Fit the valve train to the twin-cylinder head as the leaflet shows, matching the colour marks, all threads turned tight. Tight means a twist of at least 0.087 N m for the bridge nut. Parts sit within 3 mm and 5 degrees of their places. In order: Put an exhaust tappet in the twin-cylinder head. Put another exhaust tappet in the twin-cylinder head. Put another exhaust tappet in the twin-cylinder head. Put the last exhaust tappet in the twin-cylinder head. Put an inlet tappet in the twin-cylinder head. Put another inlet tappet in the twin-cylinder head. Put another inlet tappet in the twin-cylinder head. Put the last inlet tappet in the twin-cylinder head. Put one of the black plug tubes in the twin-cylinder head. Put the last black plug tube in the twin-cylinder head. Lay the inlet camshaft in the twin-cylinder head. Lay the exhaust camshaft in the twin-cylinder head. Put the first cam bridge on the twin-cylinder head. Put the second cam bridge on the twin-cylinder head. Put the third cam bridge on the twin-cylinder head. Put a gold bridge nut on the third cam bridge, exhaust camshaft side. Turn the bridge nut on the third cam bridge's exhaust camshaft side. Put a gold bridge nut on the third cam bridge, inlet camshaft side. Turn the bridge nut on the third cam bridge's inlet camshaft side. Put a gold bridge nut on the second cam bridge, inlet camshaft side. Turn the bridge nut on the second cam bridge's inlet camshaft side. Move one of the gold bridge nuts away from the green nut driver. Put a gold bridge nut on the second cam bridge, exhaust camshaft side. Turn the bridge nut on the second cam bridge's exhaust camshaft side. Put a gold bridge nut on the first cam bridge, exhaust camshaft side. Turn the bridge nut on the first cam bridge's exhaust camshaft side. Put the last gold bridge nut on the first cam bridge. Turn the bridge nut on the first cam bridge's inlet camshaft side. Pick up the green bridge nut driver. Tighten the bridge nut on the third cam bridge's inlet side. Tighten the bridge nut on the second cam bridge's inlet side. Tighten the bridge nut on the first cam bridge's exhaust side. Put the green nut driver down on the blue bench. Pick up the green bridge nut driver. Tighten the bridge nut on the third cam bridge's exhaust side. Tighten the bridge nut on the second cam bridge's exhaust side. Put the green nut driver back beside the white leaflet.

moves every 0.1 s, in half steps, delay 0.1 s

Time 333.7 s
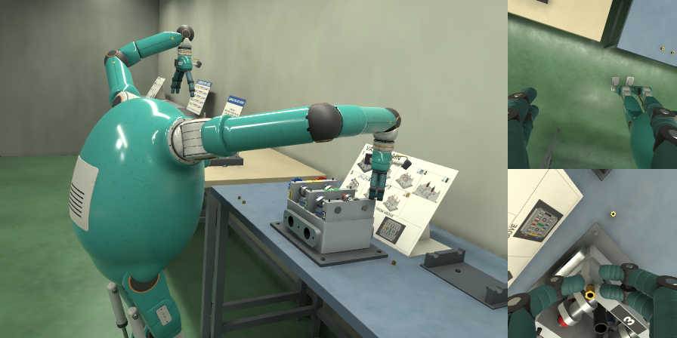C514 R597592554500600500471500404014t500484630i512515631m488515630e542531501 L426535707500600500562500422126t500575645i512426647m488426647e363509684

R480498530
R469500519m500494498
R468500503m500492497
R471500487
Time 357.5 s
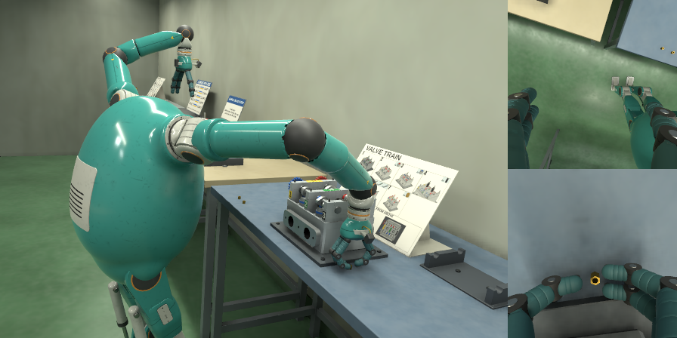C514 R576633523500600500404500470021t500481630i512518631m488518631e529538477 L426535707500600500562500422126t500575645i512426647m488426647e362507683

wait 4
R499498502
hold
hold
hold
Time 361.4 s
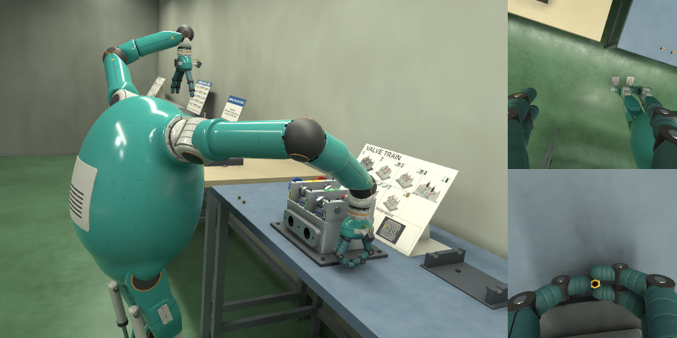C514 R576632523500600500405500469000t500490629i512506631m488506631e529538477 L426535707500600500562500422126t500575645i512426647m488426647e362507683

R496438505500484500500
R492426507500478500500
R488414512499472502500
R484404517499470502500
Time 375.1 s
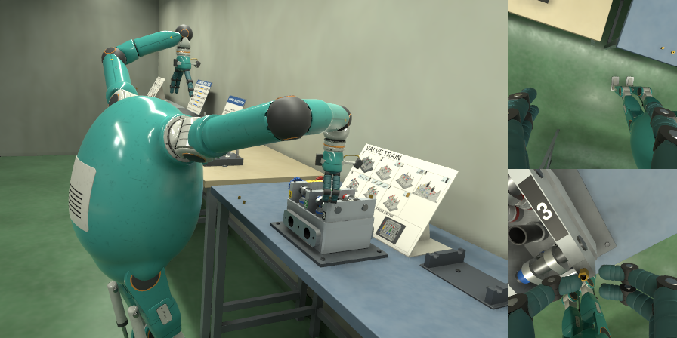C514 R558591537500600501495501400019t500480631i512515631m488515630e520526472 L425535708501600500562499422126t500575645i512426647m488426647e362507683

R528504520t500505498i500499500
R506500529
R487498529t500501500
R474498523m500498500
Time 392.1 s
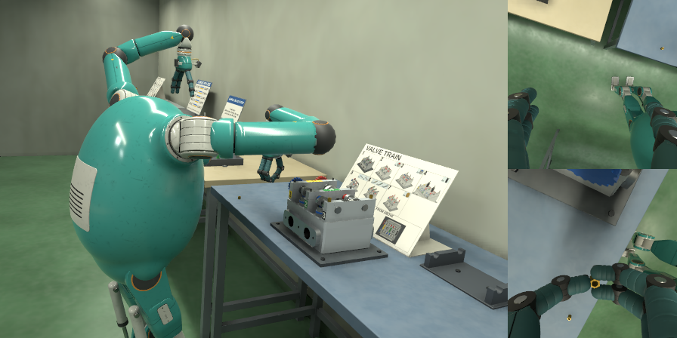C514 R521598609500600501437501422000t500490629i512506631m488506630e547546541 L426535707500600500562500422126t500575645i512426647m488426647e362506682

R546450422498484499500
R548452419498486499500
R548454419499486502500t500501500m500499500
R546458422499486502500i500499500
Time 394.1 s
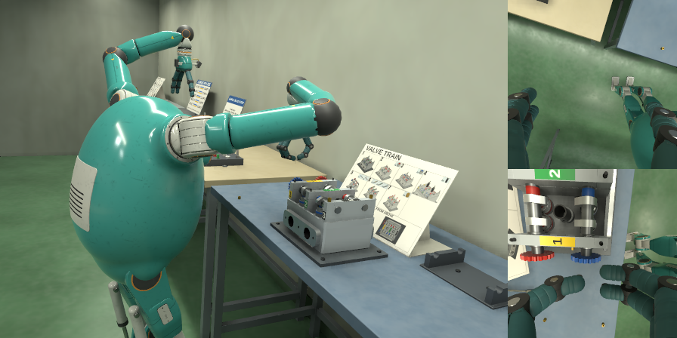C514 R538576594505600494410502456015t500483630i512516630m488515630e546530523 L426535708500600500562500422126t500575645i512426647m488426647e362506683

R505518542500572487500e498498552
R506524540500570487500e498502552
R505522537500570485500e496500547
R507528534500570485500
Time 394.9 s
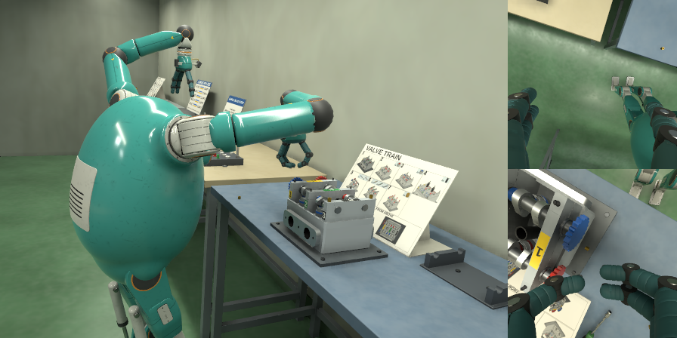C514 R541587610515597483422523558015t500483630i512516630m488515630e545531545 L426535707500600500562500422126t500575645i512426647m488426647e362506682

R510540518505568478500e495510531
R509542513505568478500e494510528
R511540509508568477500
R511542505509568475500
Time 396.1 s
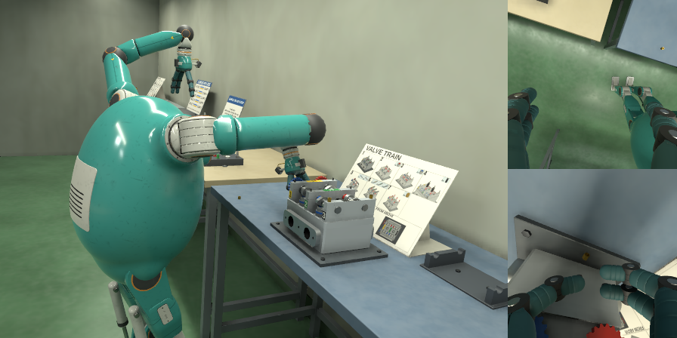C514 R548614610530590467567505574016t500483630i512516630m488515630e543543557 L426535708500600500562500422126t500575645i512426647m488426647e362506682

R509534480513558471500
R508528482512552473500
R507522485511540476500
R505516489509530484500
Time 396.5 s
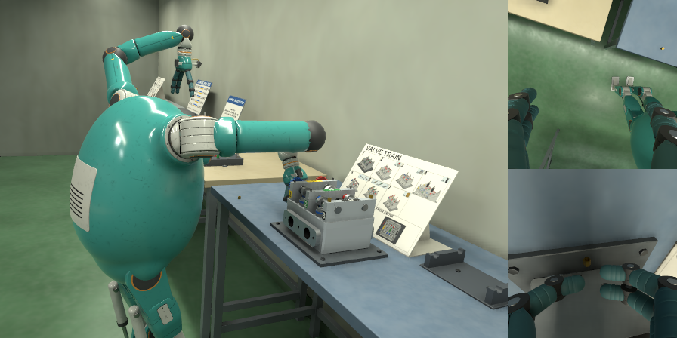C514 R551621606534586462590482540016t500483630i512516630m488515630e543548557 L426535707500600500562500422126t500575645i512426647m488426647e362506682

R502508495506516492500
hold
hold
R501508494500510500500
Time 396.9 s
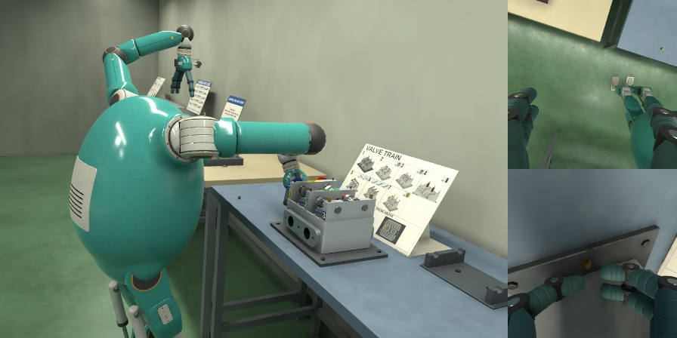C514 R551623605535586462592476530016t500483630i512516630m488515630e543550556 L426535707500600500562500422126t500575645i512426647m488426647e362506682

R505516485502520501500e502506496
R506520481502526501500
R507520479502526501500
R505520485502516501500
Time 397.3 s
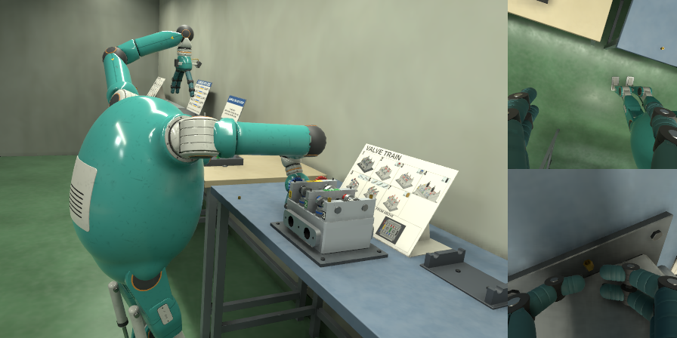C514 R552626602528586458596476515016t500483630i512516630m488515630e544552555 L426535707500600500562500422126t500575645i512426647m488426647e362506682

R503514493
R504512491m500501501
R504510491
R504508491m500502502
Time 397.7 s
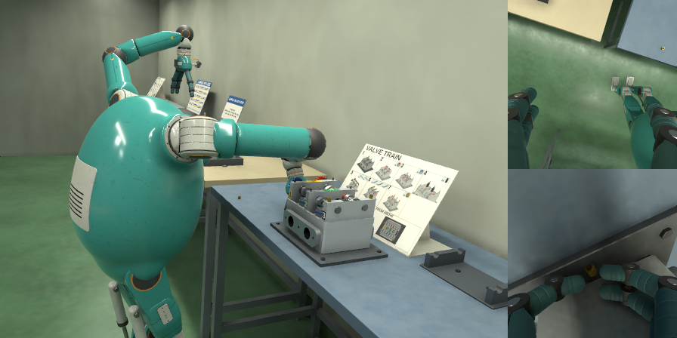C514 R552629601527587457596476511015t500483630i512516630m488514629e544554555 L426535708500600500562500422126t500575645i512426647m488426647e362506682

hold
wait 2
R504506491m500503502
R504510491m500503503
R504512491
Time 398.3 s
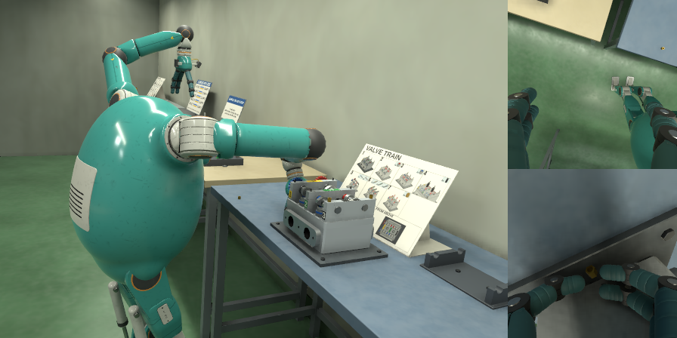C514 R552629601527586457596476512015t500483630i512516630m488514630e544554555 L426535708500600500562500422126t500575645i512426647m488426647e362506682

R506512492
R507512490m500503502
R501500498500500500500
hold
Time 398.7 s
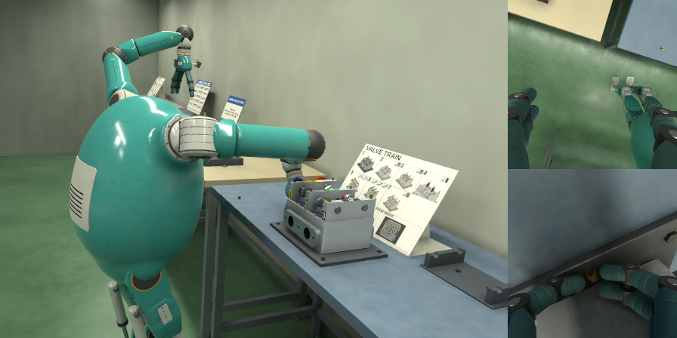C514 R552630601527586457596476512015t500484629i512516630m488515631e544555555 L426535708500600500562500422126t500575645i512426647m488426647e362506682

hold
hold
Rm500502500
hold
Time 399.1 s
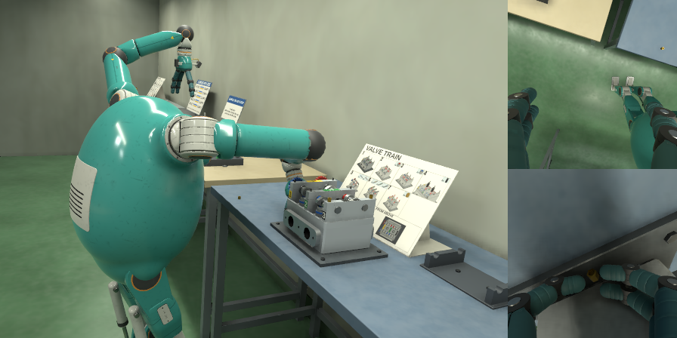C514 R552630601527586457596476512015t500484630i512516630m488516632e544555555 L426535708500600500562500422126t500575645i512426647m488426647e362506682

Rt500499500
R503498497500492500500
R504496495500482500500
R504496495498478499500
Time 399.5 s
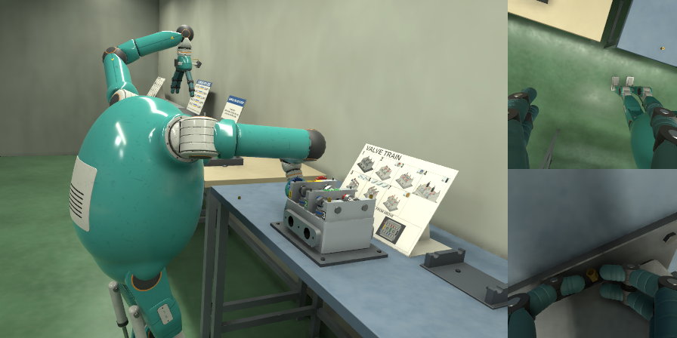C514 R552630601529586458596476516016t500483630i512516630m488516631e544555555 L426535708500600500562500422126t500575645i512426647m488426647e362506682

R504496495498478499500m500502500
R504498495500480500500t500501500
R502500495500484500500
Rm500501500
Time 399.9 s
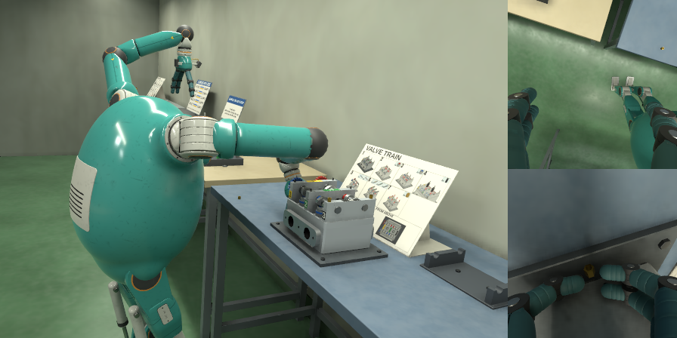C514 R553629600536586463592475531016t500483630i512516630m488517631e545553552 L426535708500600500562500422126t500575645i512426647m488426647e362506682

R501500498500498500500
hold
Rm500501500
R501500498m500500501
R501502498m500500501
R501506498
R501508498
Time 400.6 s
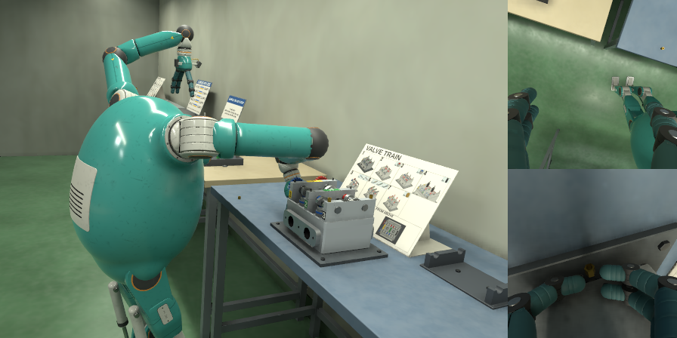C514 R553629600537586464591475533016t500484630i512516630m488516631e545553551 L426535708500600500562500422126t500575645i512426647m488426647e362506682

R501508498
R501508498m500500501
R500500500
R501500498t500499500
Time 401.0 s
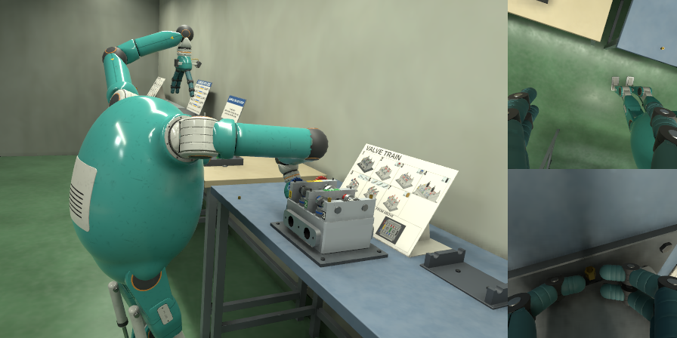C514 R553630600537586464591475533015t500484629i512516630m488516631e545553552 L426535708500600500562500422126t500575645i512426647m488426647e362506682

R501500498m500499500
hold
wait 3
R499502497t500504500i500496500m500495499
Rt500505500i500495500m500495500
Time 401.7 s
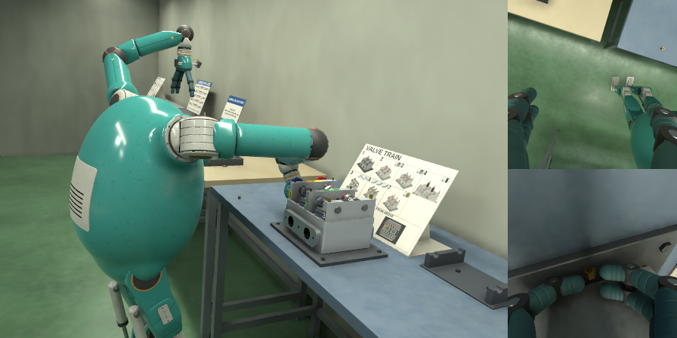C514 R553630600537586464591475533016t500483629i512516630m488515631e545553552 L426535708500600500562500422126t500575645i512426647m488426647e362506682

Rt500505500m500495500
R500502500t500504500i500495500m500495500
Rt500503500i500495500m500495500
Rt500503500i500495500m500495500
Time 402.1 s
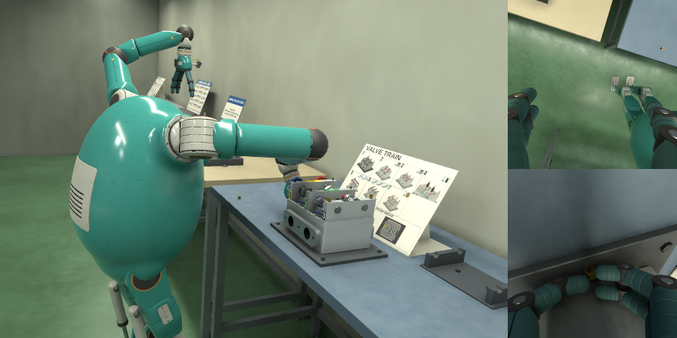C514 R553630600537586464591475533005t500488630i512510630m488509631e545553552 L426535708500600500562500422126t500575645i512426647m488426647e362506682

Rt500499500i500499500m500500499
Rt500501498i500499499m500500499
Ri500498498m500500499
Rt500503498i500498499m500499500
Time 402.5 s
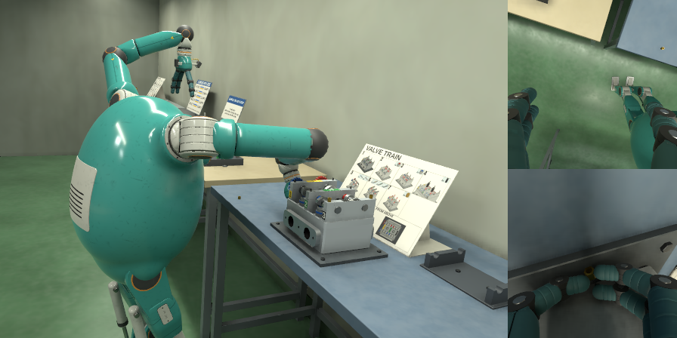C514 R553630600536586464591475533003t500489629i512510631m488507630e545553552 L426535708500600500562500422126t500575645i512426647m488426647e362506682

Rt500502499
hold
hold
R497500503500504500500
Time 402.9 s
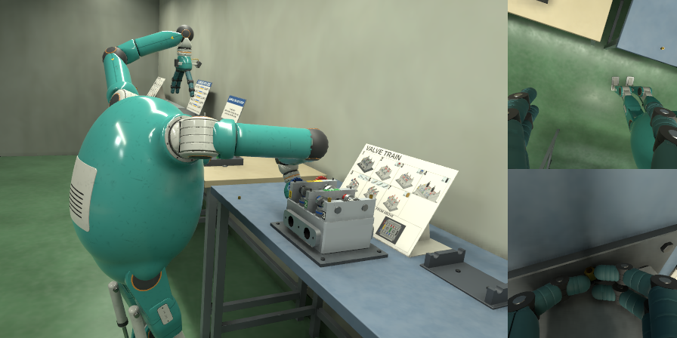C514 R553630600536586464591475533002t500489629i512510630m488506630e545553552 L426535707500600500562500422126t500575645i512426647m488426647e362506682

R495500506500508500500
R493500510500510500500
R492500512498512499500i500497499
R493500510498512499500
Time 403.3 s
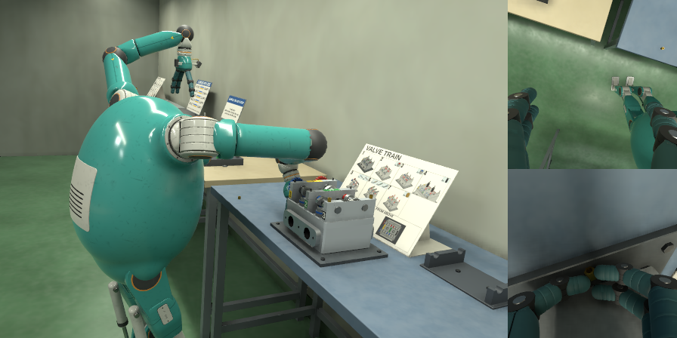C514 R552630601534586462593475527002t500489629i512510631m488506630e544554553 L426535707500600500562500422126t500575645i512426647m488426647e362506682

R495500506500510500500i500498499
Rt500501500i500499500
Rt500499500i500501500m500501500
R500500500t500498500i500503500m500503500
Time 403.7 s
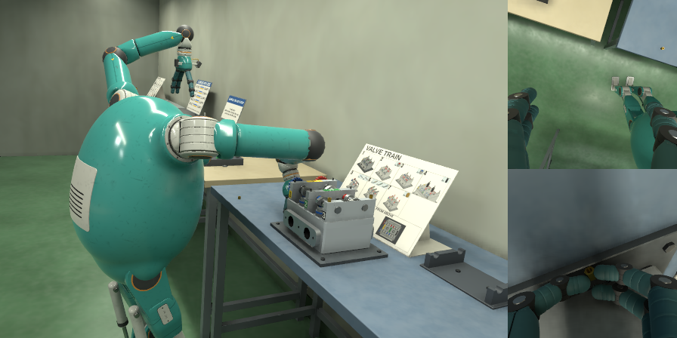C514 R551630602532586459594475522002t500489629i512510631m488506630e543555556 L426535707500600500562500422126t500575645i512426647m488426647e362506682

Rt500496500i500504500m500504500
Rt500495500i500505500m500507500
Rm500507501
hold
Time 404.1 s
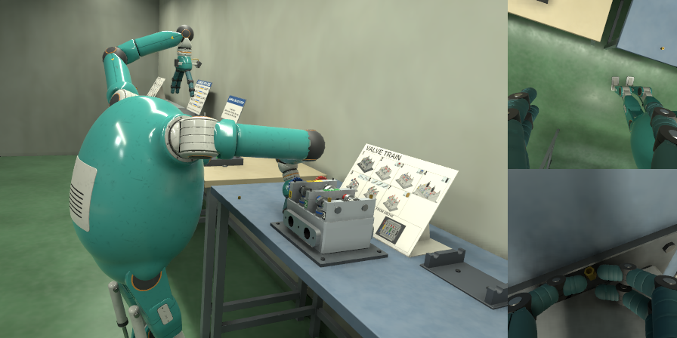C514 R551630602532586459594475522011t500485629i512514631m488511630e543555556 L426535708500600500562500422126t500575645i512426647m488426647e362506682

hold
hold
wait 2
R500496500t500499501i500501500m500501500
R500492500
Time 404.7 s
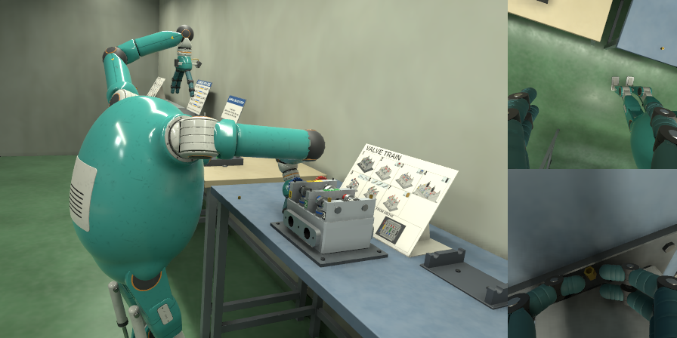C514 R551630602532586459594475522015t500483629i512515631m488515631e543555556 L426535707500600500562500422126t500575645i512426647m488426647e362506682

R500488500501498503500t500499500m500501500
R500488500500494504500
R499492502501488507500
R497496501501480512500
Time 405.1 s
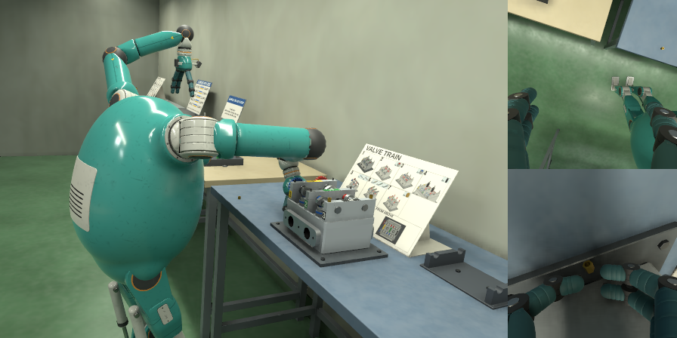C514 R551628603531586461594477525017t500482629i512516631m488516631e544554555 L426535707500600500562500422126t500575645i512426647m488426647e362506682

R497498501500476515500
R498498504499474517500
R498500504501472518500
R499500502501472518500
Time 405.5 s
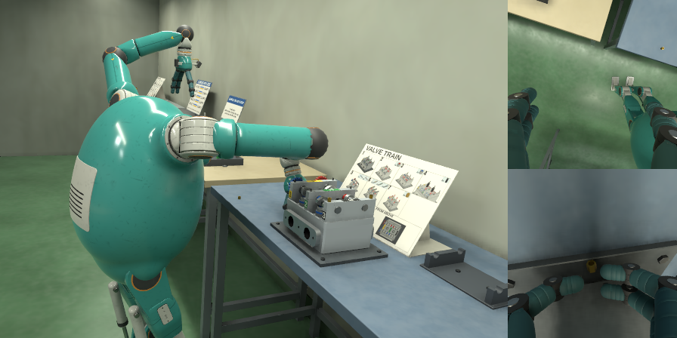C514 R550627603528590466590488543017t500482629i512516631m488516631e545553552 L426535707500600500562500422126t500575645i512426647m488426647e362506682

R499500502501474518500
R498502504501474518500
R497502501501472516500
R499502502501472516500
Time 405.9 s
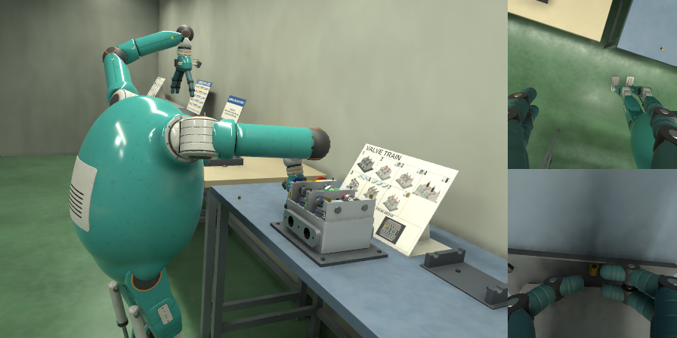C514 R550628604522593472580499560017t500482629i512516631m488516631e546552549 L426535707500600500562500422126t500575645i512426647m488426647e362506682

R498502504501474518500e502494490
R499504502501474518500
R501504503500476515500
R499504502501482512500
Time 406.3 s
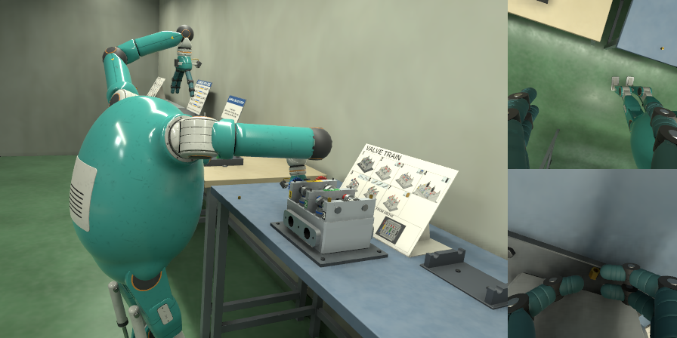C514 R549628604515596476565508575017t500482629i512516631m488516631e546552546 L426535708500600500562500422126t500575645i512426647m488426647e362506682

R499500502501490507500
R500500500
hold
hold
hold
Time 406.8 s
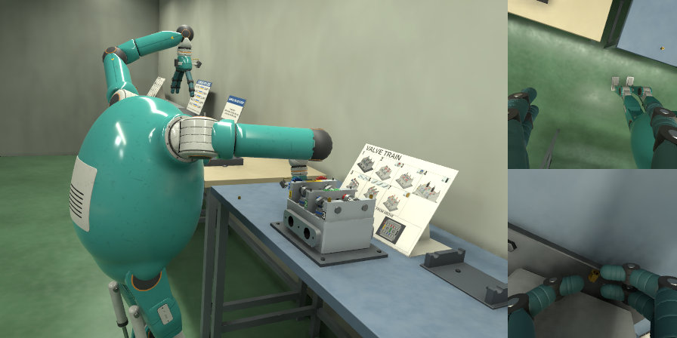C514 R549629605512597478560511580017t500482629i512516631m488516631e547552545 L426535708500600500562500422126t500575645i512426647m488426647e362506682

R498504499
R497508501
R499510502
R500510500
R501508498
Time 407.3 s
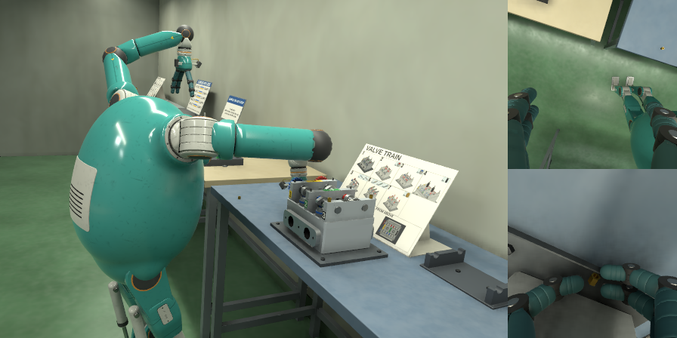C514 R549630605512597478560511579017t500482629i512516631m488516631e547553546 L426535707500600500562500422126t500575645i512426647m488426647e362506682

R501506498
R500506500
R500506500
R502506501
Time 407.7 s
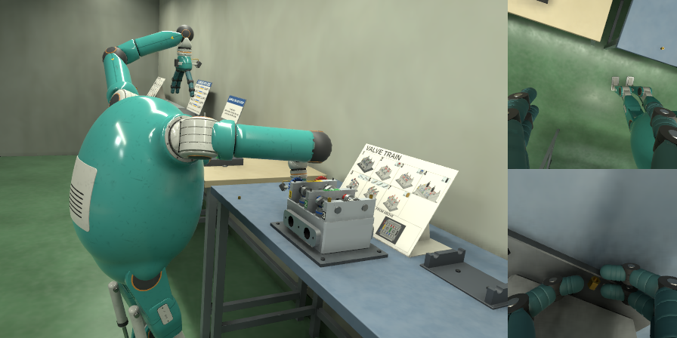C514 R549632605512597477560511579017t500482629i512516631m488516631e546554546 L426535707500600500562500422126t500575645i512426647m488426647e362506682

R500506500
R500500500
Rm500501501
hold
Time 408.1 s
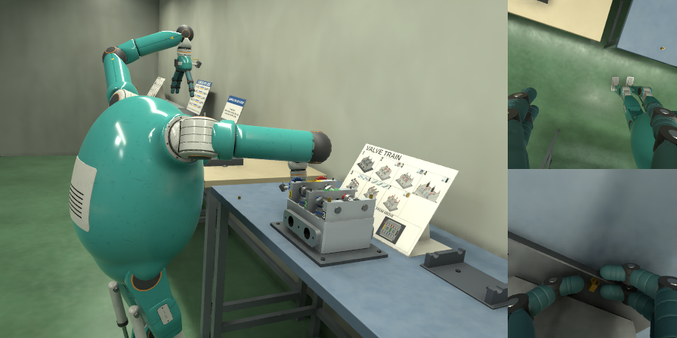C514 R549632605512597477560511579017t500482629i512516631m488516630e546554546 L426535707500600500562500422126t500575645i512426647m488426647e362506682

Rm500502501
hold
R500500500
Rt500505501i500495500m500496501
Rt500505500m500495500
Rt500505500i500495500
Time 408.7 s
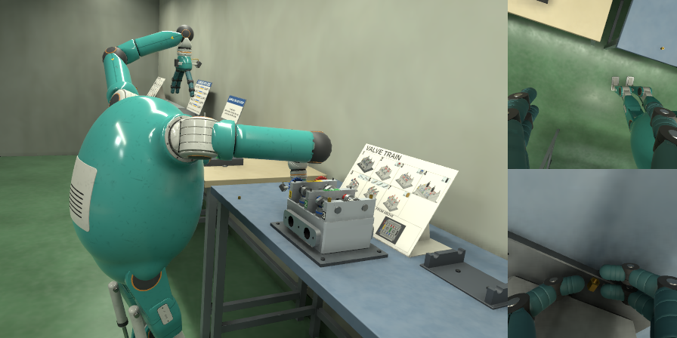C514 R549632605512597478560511579014t500484630i512515631m488515631e546554546 L426535707500600500562500422126t500575645i512426647m488426647e362506682

R500502500t500504500i500495500m500495500
Ri500495500m500495500
Rt500503500i500495500m500495500
Rt500498500i500495500m500500499
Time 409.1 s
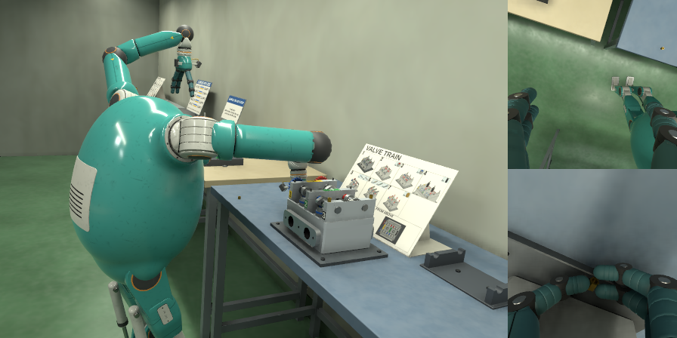C514 R549632605512597478560511579004t500488629i512509631m488510631e546554546 L426535707500600500562500422126t500575645i512426647m488426647e362506682

Rt500500499i500499499m500499499
Rt500501498m500498498
Rt500502499
Ri500499499m500497499
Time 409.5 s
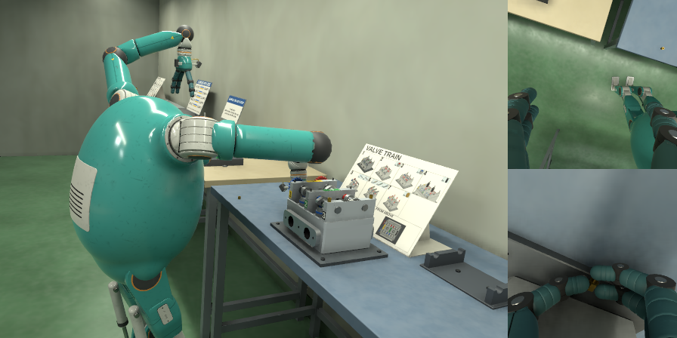C514 R549632605512597477560511579003t500488628i512506630m488510630e546554546 L426535708500600500562500422126t500575645i512426647m488426647e362506682

Rt500502500
hold
R500498500
R500496500
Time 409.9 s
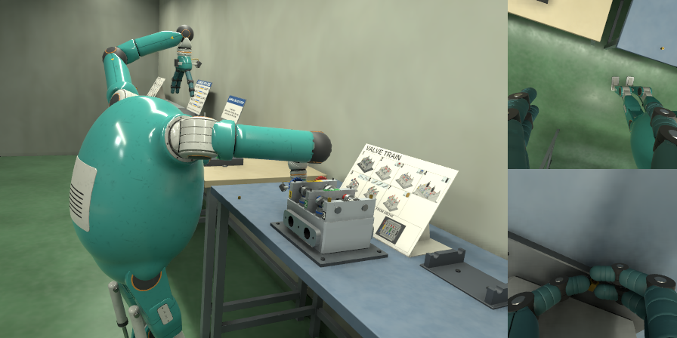C514 R549632605512597478560511579002t500488629i512506629m488509630e546554546 L426535707500600500562500422126t500575645i512426647m488426647e362506682

R498490504
R496482509
R491478516
R487480518504504500500
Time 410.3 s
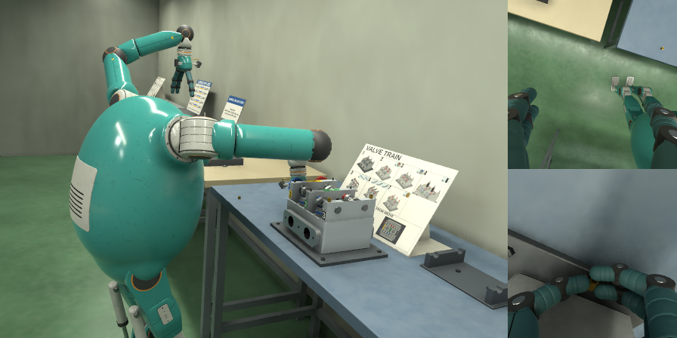C514 R548629606512597478560511579002t500488629i512506629m488509631e546553546 L426535707500600500562500422126t500575645i512426647m488426647e362506682

R483482519510506502500
R480484520516508503500
R477484521521512503500m500498500
R477484522523514504500
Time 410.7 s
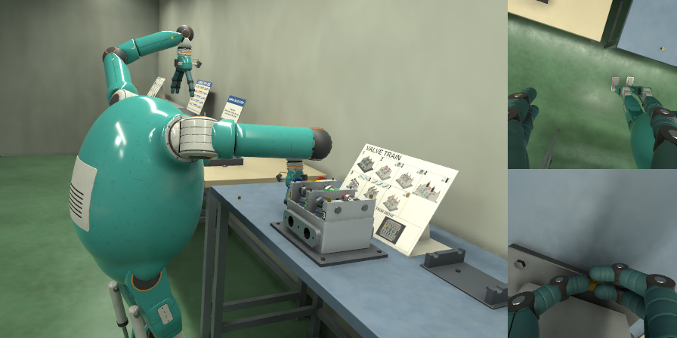C514 R544625611510598486564504577002t500488629i512506629m488509631e546552546 L426535708500600500562500422126t500575645i512426647m488426647e362506682

R476486524524514506500
R476488524526514505500
R474490523526516505500
R474490523526516505500
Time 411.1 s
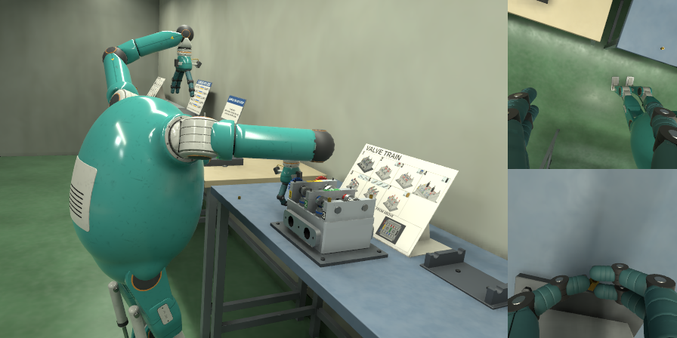C514 R538622616506600504572493569002t500489629i512506629m488509631e547552541 L426535708500600500562500422126t500575645i512426647m488426647e362506682

R473492525526514505500
R473494525526514505500
R476494524526516505500
R474498523526516505500e501508483
